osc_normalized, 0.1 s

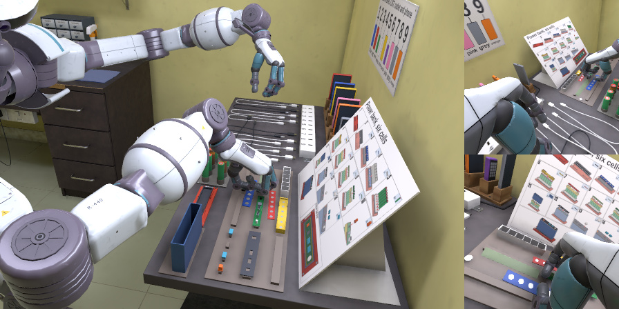R 789 66 15, 2 12 -99, 100 -9 1, 3, tips 25 41 131, 27 75 133, 9 54 89. L 758 445 171, -17 -26 -95, -85 53 0, 30, tips 21 -33 153, 30 -83 155, 6 -83 155. Base. Camera 855 -712 578, -14 86 -50, 98 18 4

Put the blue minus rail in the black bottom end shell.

[-0.002, -0.001, 0.000, 0.000, 0.001, 0.014, 0.81, 0.000, 0.000, 0.000, 0.000, 0.000, 0.000, 0.000, 0.000, 0.000, 0.000, 0.000, 0.000, 0.000, 0.000, 0.000, 0.49, 0.000, 0.000, 0.000, 0.000, 0.000, 0.000, 0.000, 0.000, 0.000, 0.000, 0.000, 0.000]
